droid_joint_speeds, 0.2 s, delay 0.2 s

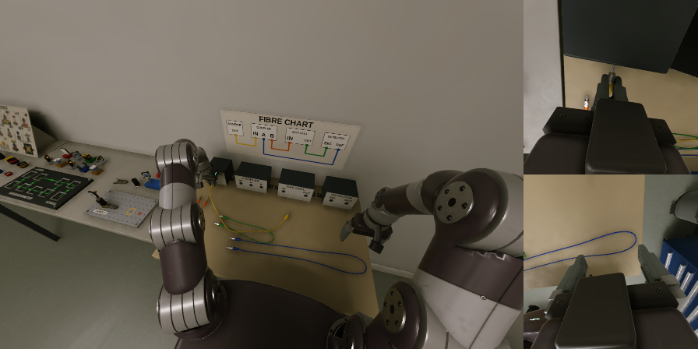R joints 10 11 11 123 0 35 -11, 362 -244 1013, 0 0 -100, 0 -100 0, 94. L joints 27 48 11 74 10 37 -34, 551 410 934, 21 0 -98, -1 -100 0, 11. Torso joints 727. Base. Camera 22 20 1605, 69 17 -71, 24 -97 0

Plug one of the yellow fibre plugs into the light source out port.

[0.00, 0.00, 0.00, 0.00, 0.00, 0.00, 0.00, 0.00, -0.02, 0.08, -0.04, -0.10, -0.02, 0.06, 0.05, 1.00, 0.000, 0.000, 0.000, 0.00]
